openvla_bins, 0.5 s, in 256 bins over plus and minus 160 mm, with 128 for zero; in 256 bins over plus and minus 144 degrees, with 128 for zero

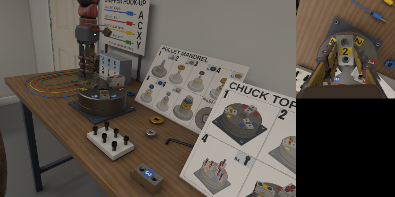R -245 -113 810, -11 91 40, 24 -37 90, 35. Camera 408, 11 -91 -41

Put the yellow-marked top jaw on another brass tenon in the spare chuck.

129 130 129 128 128 128 0
